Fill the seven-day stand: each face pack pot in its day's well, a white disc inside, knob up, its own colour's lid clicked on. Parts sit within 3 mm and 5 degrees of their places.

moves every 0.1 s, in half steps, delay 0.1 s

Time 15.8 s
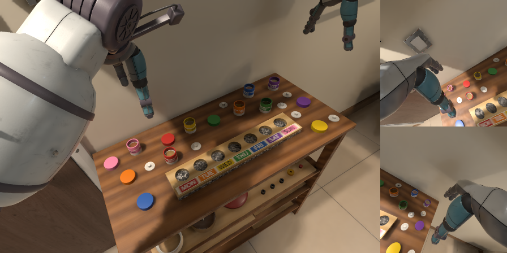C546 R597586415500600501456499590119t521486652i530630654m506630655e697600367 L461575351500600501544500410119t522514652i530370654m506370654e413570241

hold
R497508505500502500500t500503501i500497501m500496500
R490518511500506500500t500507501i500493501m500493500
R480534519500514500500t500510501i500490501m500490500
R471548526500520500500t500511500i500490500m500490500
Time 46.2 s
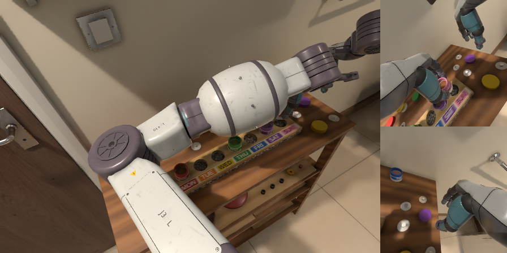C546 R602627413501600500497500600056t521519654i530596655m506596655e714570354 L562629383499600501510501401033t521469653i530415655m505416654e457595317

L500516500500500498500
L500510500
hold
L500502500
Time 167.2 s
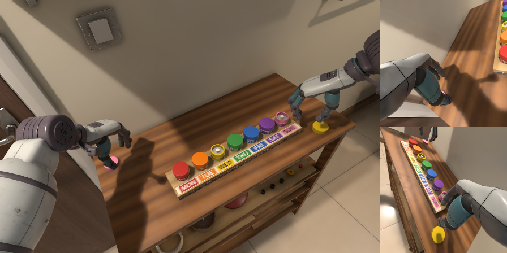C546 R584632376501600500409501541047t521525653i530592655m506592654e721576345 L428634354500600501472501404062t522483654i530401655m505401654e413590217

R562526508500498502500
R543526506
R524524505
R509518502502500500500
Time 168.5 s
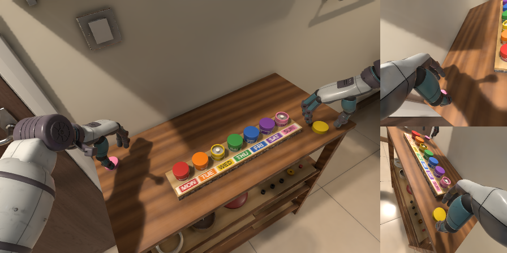C546 R595642378500600501408500540062t521517653i530599655m506599654e728580335 L425635354500600501471501404062t522483654i530401655m505401654e413591218

R500524500 L464508505500504502500
R500518500t500504500i500498500m500498500 L466510506500504502500
Rt500507500i500495500m500495500 L474514504
R500506500t500510500i500492500m500492500 L484518502
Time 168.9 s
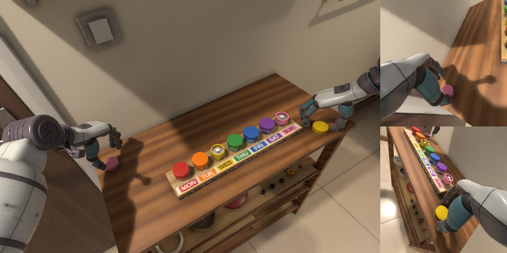C546 R595646378500600500408500540059t521519653i530598655m506598654e728581336 L418637356500600501468501405062t522483654i530401655m505401654e413592219

Rt500511500i500490500m500490500 L494516499500500500500
Rt500510500i500489500m500489500 L498510500
Rt501505499i500497500m500499500
Rt501512497i500493498m500500499
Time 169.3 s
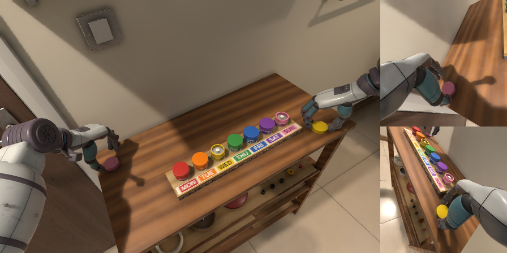C546 R595646378500600501408500540043t521526654i530590655m506587655e728581336 L416639356500600501468501405062t522483654i530401655m505401654e413592219

Rt502518495i500490497m500498498
R500502500t502517496 L500500500
R500492498t502518497i499486498m500494499
R496480499
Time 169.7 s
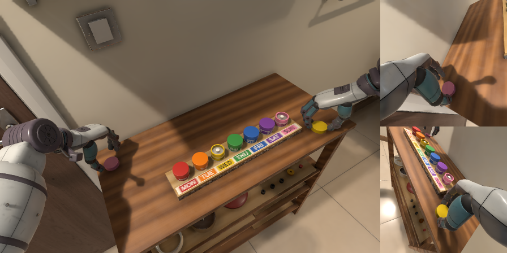C546 R595646378500600501408499540041t521528653i530590654m506589654e728581336 L416639356500600501468501405062t522483654i530401655m505401654e413592219

R487462497
R474448494
R449440494500500498500
R426442491499502496500e445464577 Le500500500
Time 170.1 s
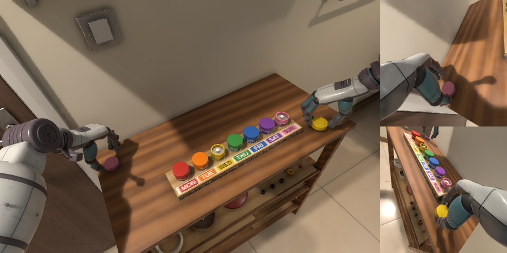C546 R592638377500600501408499540041t521528653i530590655m505588654e725579341 L416639356500600501468501405062t522483654i530401655m505401654e413592220

R408454487497504497500e426456592 L498502500
R403464481497506495500e418450594
R402476470497506495500
R403482464499506494500
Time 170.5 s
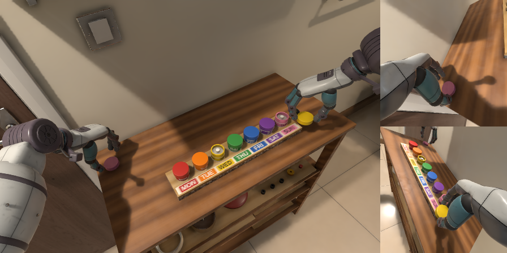C546 R573629374503600498410504543041t521528653i530590655m505588654e707569360 L416640356500600501468501405062t522483654i530401655m505401654e413593219

R401488466497506495500
R398492471497506495500e379456579
R397496474497506495500e375460572
R397496474497506495500e373460562
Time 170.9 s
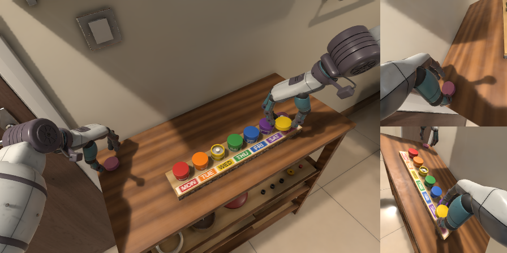C546 R553627367508600496412509547041t521528653i530590655m505588654e683561376 L416639356500600501468501405062t522483654i530401655m505401654e413592219

R399496473497506495500
R399494473499506494500
R399496473499506496500e369478536
R397496476497506497500e373476527
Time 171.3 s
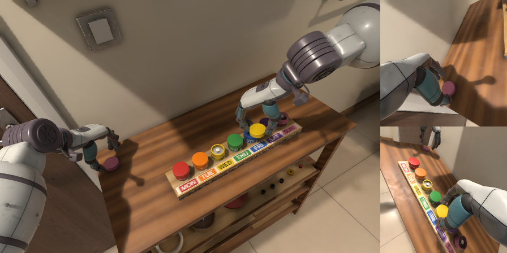C546 R532626361512599493415514550041t521528653i530590655m505588654e655555386 L416639356500600501468501405062t522483654i530401655m505401654e413592219

R399498475497506497500e375476518
R401500475497506497500
R414502478500504498500
R434504483500502498500
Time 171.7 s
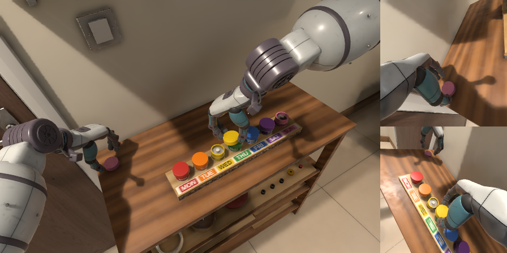C546 R512625356515598490418518554041t521528653i530590655m505588654e630551388 L416640356500600501468501405062t522483654i530401655m505401654e413592219

R460510489
R480514495
R493514498
R498510500
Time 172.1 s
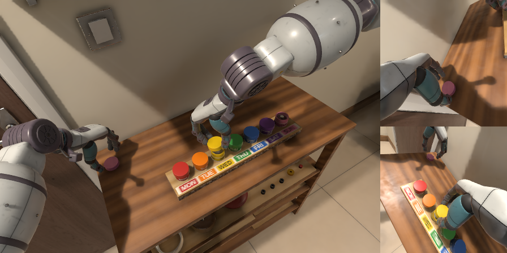C546 R504628353516598490418519554041t521528653i530590655m505588654e623553389 L416640356500600501468501405062t522483654i530401655m505401654e413592219

hold
Rt501518496i499486497
hold
hold
R502502500
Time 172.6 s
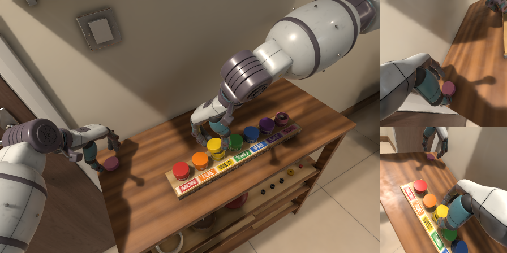C546 R504629354516598490418519554041t521528653i530590655m505588654e623553389 L416640356500600501468501405062t522483654i530401655m505401654e413592219

R504506499
R506510499
R504512499
R504510499
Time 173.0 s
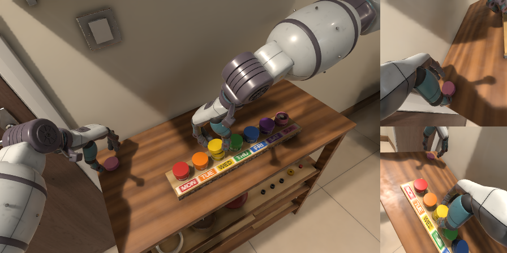C546 R505630353516598490418519554041t521528653i530590655m505588654e624554389 L416640356500600501468501405062t522483654i530401655m505401654e413592219

R505508497e500496498
R509504494
R509504494502500501500
R506504499504500507500
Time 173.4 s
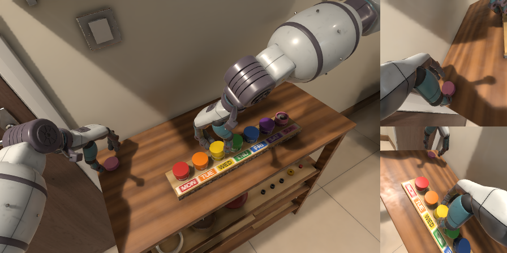C546 R506631352515598491418518554041t521528653i530590655m505588654e625554389 L416640356500600501468501405062t522483654i530401655m505401654e413593219

R504508499507500513500
R502508500510500516500
R501508498513500518500
R503508497512500516500
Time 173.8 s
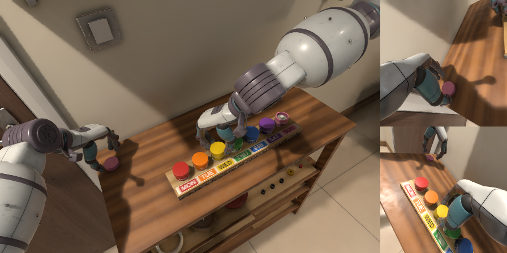C546 R506633353505600497417506555041t521528653i530590655m505588654e629557389 L416639356500600501468501405062t522483654i530401655m505401654e413593219

R503510497507500511500
R502510500
R500514500
R498516500500500500500
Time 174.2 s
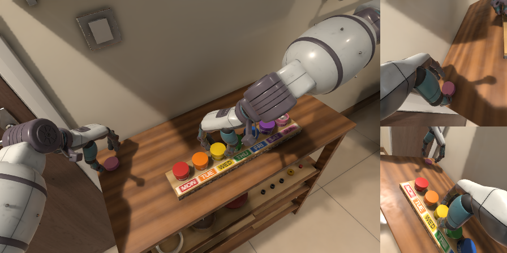C546 R507634352500600500416500555041t521528653i530589655m505587654e630559390 L416639356500600501468501405062t522483654i530401655m505401654e413593219

R499520502
R500522502
R500520502
R499500502500500500500
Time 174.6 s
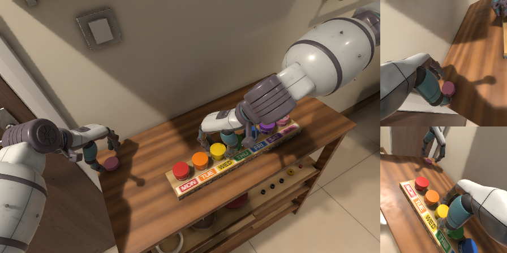C546 R507635352499600501416499555040t520527653i529588654m505587654e630560390 L416639355500600501468501405062t522483654i530401655m505401654e413593219

hold
hold
R500502500
hold
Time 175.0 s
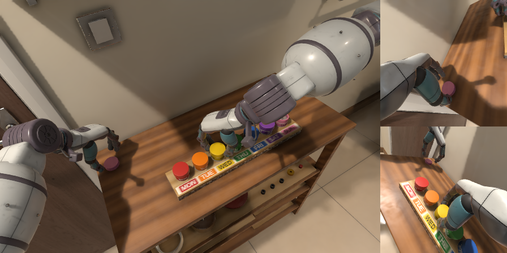C546 R506635352499600501416499555040t520527653i529589655m505587654e630560390 L416639356500600501468501405062t522483654i530401655m505401654e413593219

hold
R500500500500500498500t501514497i500491498m501497499 L500508500
Rt500505500i500497500m500499500 L500516500
Rt500499500i500501500m500501500 L500526500
